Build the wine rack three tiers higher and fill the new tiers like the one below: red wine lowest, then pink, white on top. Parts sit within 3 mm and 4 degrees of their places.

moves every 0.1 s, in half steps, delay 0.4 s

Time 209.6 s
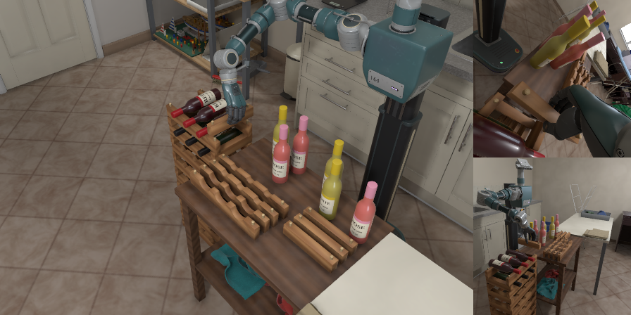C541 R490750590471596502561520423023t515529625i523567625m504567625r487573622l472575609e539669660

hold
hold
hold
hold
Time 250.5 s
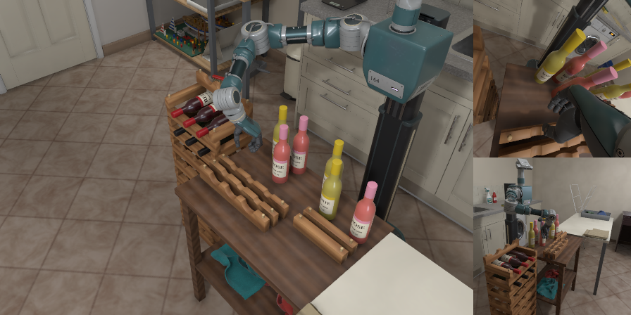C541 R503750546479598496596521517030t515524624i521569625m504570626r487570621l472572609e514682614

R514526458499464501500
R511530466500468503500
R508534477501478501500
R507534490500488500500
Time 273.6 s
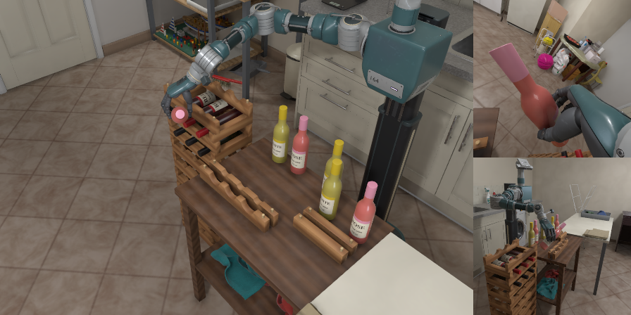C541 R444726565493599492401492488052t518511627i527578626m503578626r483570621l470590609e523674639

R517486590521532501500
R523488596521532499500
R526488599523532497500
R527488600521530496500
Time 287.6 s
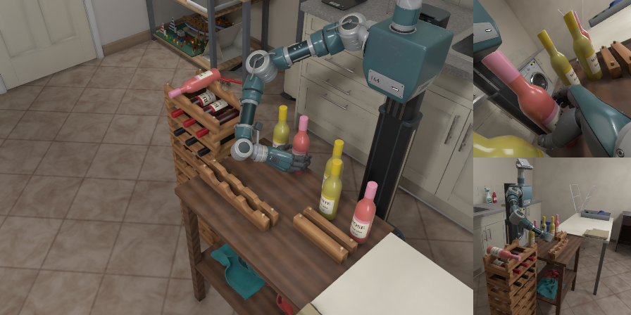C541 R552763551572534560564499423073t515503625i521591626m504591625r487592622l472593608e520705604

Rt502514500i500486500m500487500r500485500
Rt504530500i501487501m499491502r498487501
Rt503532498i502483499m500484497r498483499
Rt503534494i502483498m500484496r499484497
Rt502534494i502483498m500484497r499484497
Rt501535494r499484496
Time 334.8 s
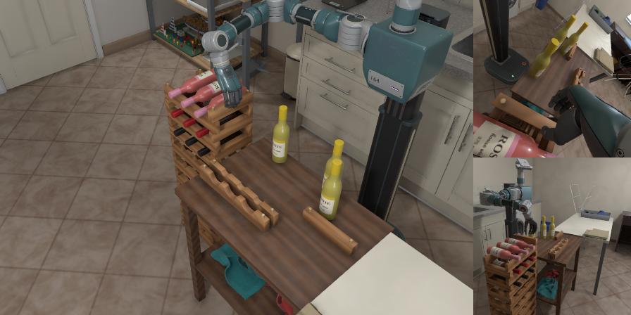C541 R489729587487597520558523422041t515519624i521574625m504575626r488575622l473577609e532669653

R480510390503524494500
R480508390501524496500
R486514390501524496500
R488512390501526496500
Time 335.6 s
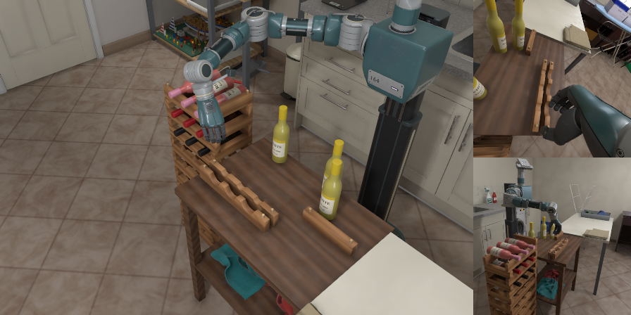C541 R479731539506596526529523407041t515519624i521574625m504575626r488575622l473577609e513669614

R544506399501530499500e505500432
R556504407503532500500e507494442
R572502414503532503500
R585502423503530503500
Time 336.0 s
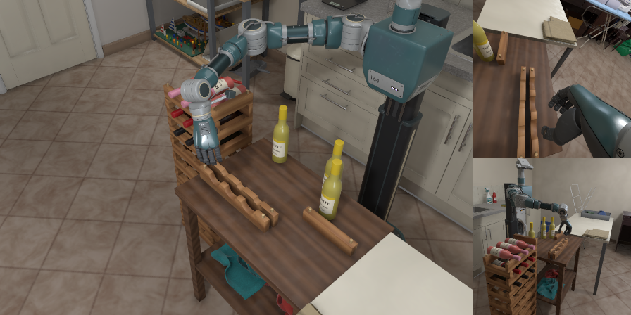C541 R480734515516595526510525404041t515519624i521574625m504575626r488575622l473577609e511671594

R593500435504528504500
R599496446504528504500e510470465
R606496456506528503500e511464460
R607494463506526503500e514466455
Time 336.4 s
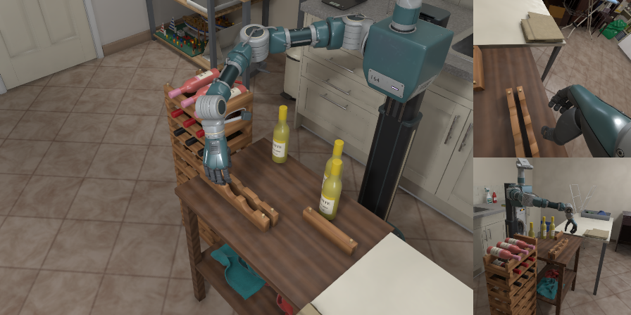C541 R491735494522595524488527404041t515519624i521574625m504575626r488576622l473577609e512669581

R612492467507524504500
R613496474507522504500
R613500477507522504500
R612504476508524503500e532478436
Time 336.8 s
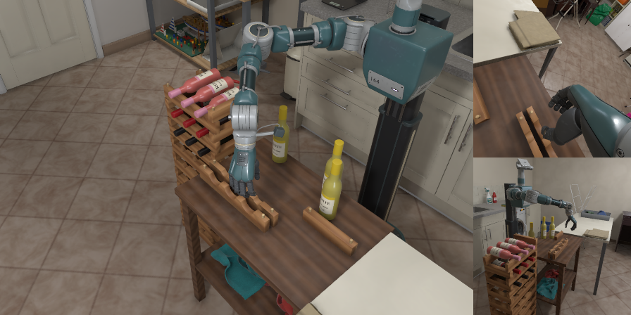C541 R512735482524594523468530410041t515519624i521574625m504575626r488575622l473577609e514663574

R612512476508524503500e539486426
R610522477508522503500e544496425
R606534481508522503500e546510425
R596552486507520501500e547522431
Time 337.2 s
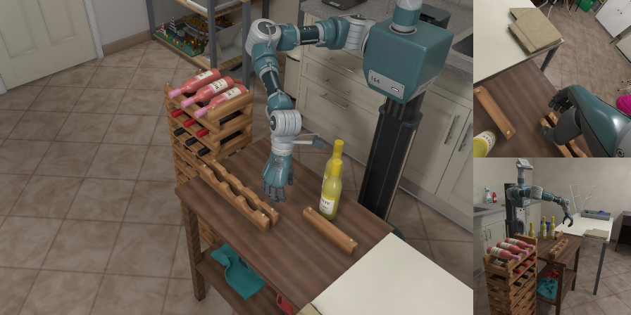C541 R536734476525594523452533419041t515519624i521574625m504575626r488575622l473577609e518656563

R581572490506518500500
R561584496504514501500
R535588501504510501500
R514580506
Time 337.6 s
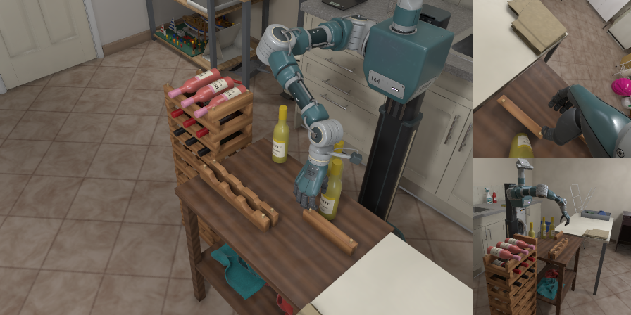C541 R559739471527593525439537430041t515519624i521574625m504575626r488576622l473577609e527655547

R503562508e500564500
R500540506e496548507
R500518503e499520504
hold
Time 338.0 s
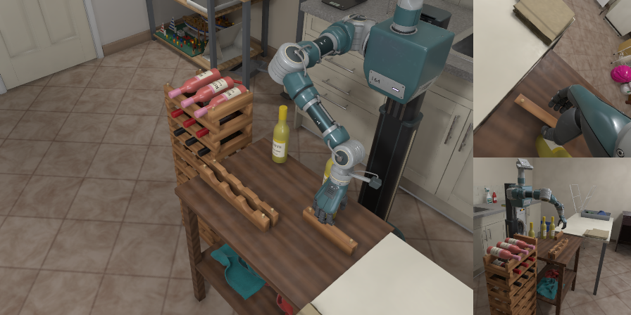C541 R572756469530592526431539439041t515519624i521574625m504575626r488576622l473577609e535665536

hold
hold
hold
hold
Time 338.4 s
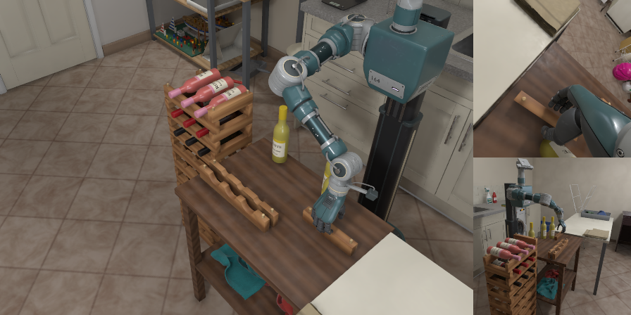C541 R572766470530592526431540439041t515519624i521574625m504575626r488576622l473577609e535674537

hold
hold
R501500501
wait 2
R500504500
R500510500
R500516500
R503520500e501528501
R503530500e501542504
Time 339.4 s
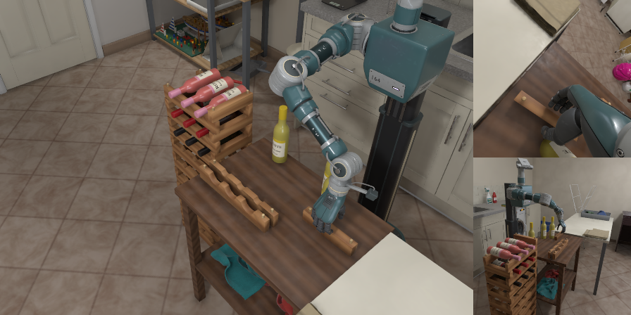C541 R572766471530592526431539439041t515519624i521574625m504575626r488576622l473577609e535674537

R501536501e503544506
R501532501e507530499
R501524501
R503516500
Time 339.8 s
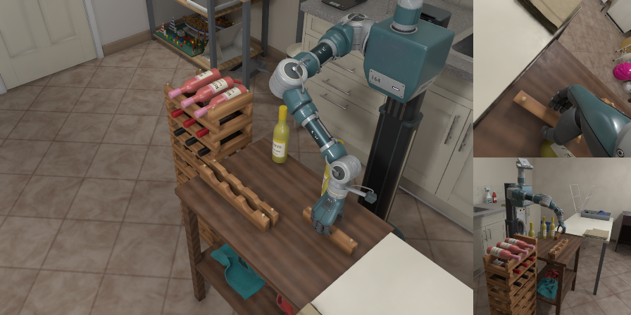C541 R572769470530592526431539439041t515519624i521574625m504575626r488576622l473577609e535677537

R501510501
hold
hold
R503500500
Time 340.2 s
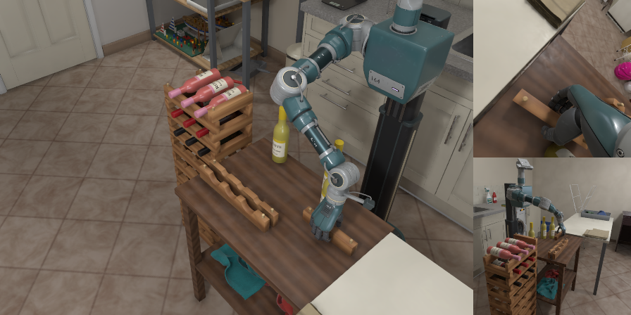C541 R572776470530592526431540439041t515519624i521574625m504575626r488576622l473577609e536683537

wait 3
Rt501512501i500495501m500495502
Rt502516499i501490498m500490497
Rt502519497i501490498m500490497
Rt503521495i501490498m500490497
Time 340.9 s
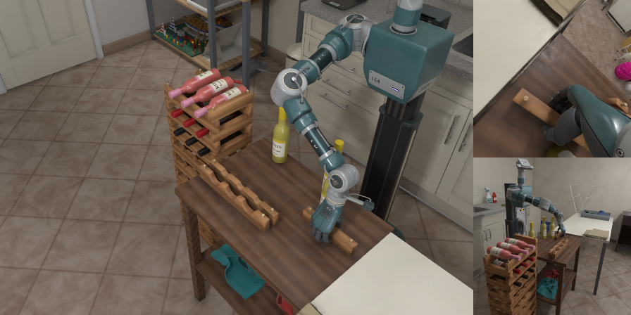C541 R572777470530592526431539439041t515519624i521574625m504575626r488576622l473577609e536684537

Rt501521494i501490497m500491496
Rt500521494
Rt499522493i500490497
Rm501491497
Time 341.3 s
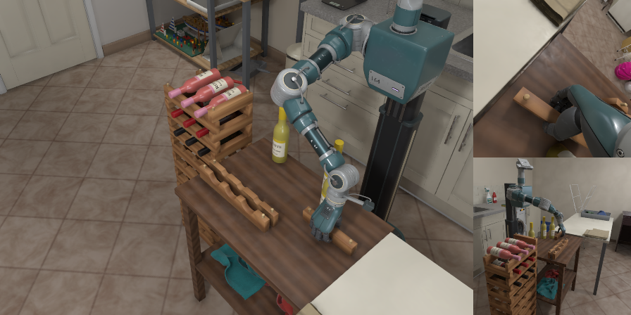C541 R572777470530592526431539439026t516528625i523569625m504569625r488576622l473577609e536684537

hold
hold
R503478500
R503452500
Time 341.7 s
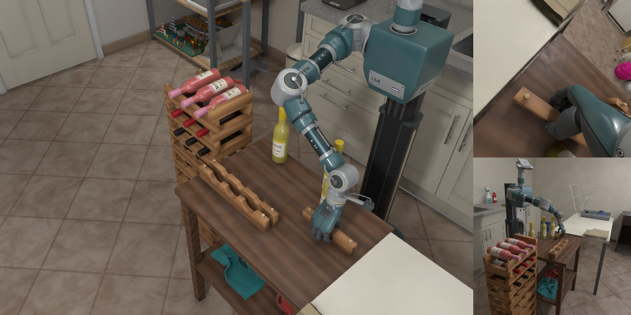C541 R572777470530592526431539439024t516529625i524569625m503568624r488576622l473577609e536684537

R501426501
R500408503500502500500e482442510
R493396510500504500500e477432517
R484392518500506500500
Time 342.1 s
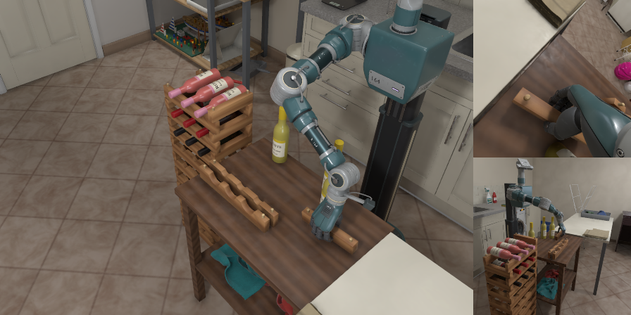C541 R572774470530592526431539439024t514530625i525569625m504569625r488576622l473577609e536683537

R472398528500508500500
R459406538500510500500e466440548
R446416548500514500500e462442564
R438428557500516500500e461454574
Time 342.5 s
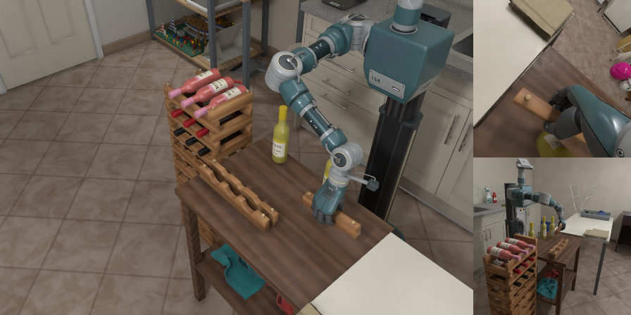C541 R571754472530592525430539440024t514530625i525569625m504569625r488575622l473577609e532672540

R429442562501518501500e461464582
R427452565501518501500e466472582
R424462568501518501500e469480588
R420472569501520501500e472486593
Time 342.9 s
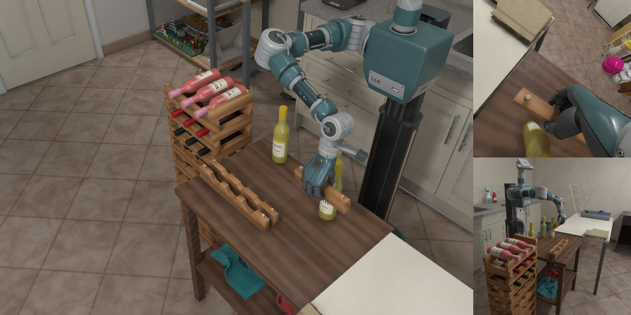C541 R561735481532592521425538447024t514530625i525569625m504569625r488576622l473577609e524658551

R418480571500520500500e478494593
R418484571500520500500e483500591
R420490572501520501500e487502592
R420492572501520501500e493504586
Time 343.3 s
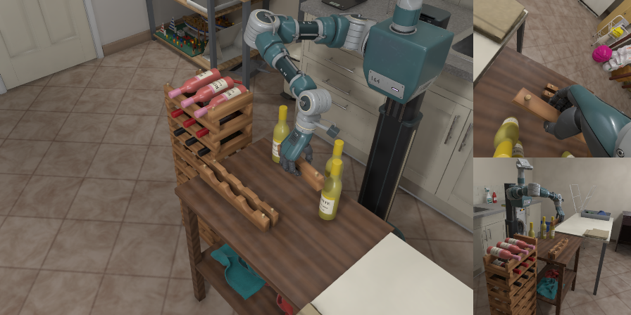C541 R544725495534593517418538458024t514530625i525569625m504569625r488576622l473577609e516652570

R421492574501520501500e499504583
R421494577501522501500e503506585
R422494578500522503500e507508581
R424492579500520503500
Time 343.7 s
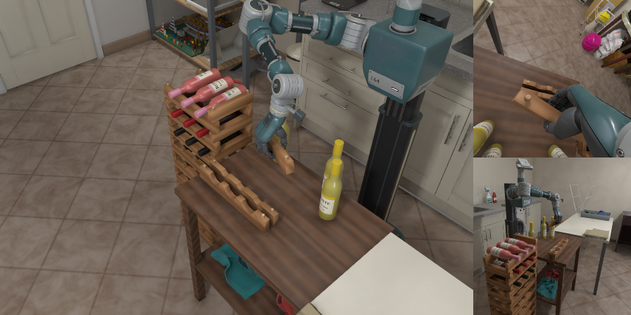C541 R526723511536593511412538471024t514530625i525569625m504569625r488576622l473577609e513651590

R428492581501522501500
R429492582501522501500
R431492584500522503500
R431492586500522503500e521512564
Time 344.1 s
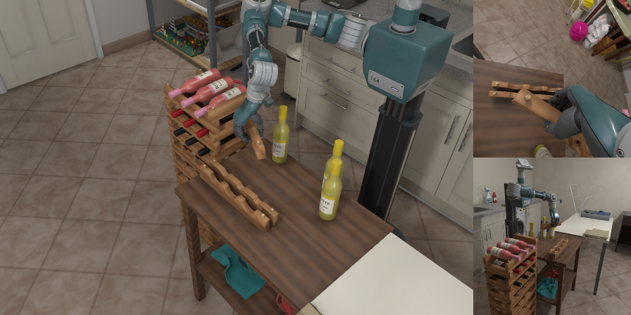C541 R508722527537593505408537485024t514530625i525569625m504569625r488576622l473577609e513652609

R434492589501522501500e524506561
R437492589501522501500
R441494591503522503500
R442492592501522504500
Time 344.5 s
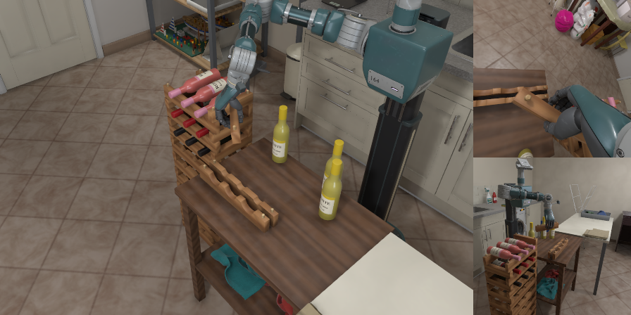C541 R492720545536593499407536500024t514530625i525569625m504569625r488576622l473577609e517656625

R444492593500522503500
R446492596501522501500
R449492596503522503500
R451492598503522503500
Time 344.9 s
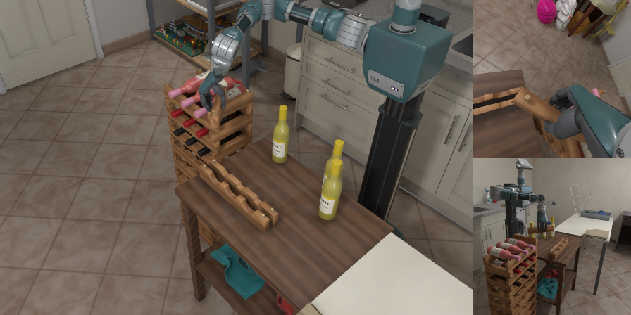C541 R478719565535594494408535516024t514530625i525569625m504569625r488576622l473577609e522658637

R455492599501522501500
R456492601500522503500
R456494601501522504500
R456496601503522503500
